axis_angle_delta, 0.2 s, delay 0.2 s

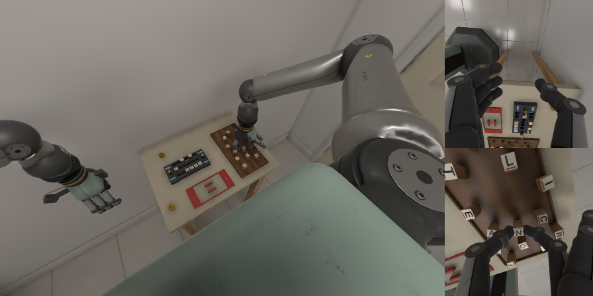R 439 -358 853, -1 -5 -100, -32 -95 5, 10, tips 0 -15 145, 23 96 135, 0 13 146, -23 94 137. L 472 199 948, 0 0 -100, 100 0 0, 52, tips 0 35 145, 23 -34 147, 0 -34 147, -23 -34 147. Base. Head -31 56. Camera 116 -38 1500, 48 -29 -83, -52 -85 0

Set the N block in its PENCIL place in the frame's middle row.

right position: 0.3 1.2 4.0; rotation: 0.09 -0.14 -0.99 7.6; gripper: 0.0; thumb: 0.0 1.2 -0.5; index: 0.0 -0.8 0.5; middle: 0.0 -1.9 -0.9; ring: 0.0 -0.7 0.5
left position: 0.0 0.0 0.0; gripper: 5.1; thumb: 0.0 -0.1 0.0; index: 0.0 0.0 0.0; middle: 0.0 0.0 0.0; ring: 0.0 0.0 0.0
base: 0.0 0.0 0.0
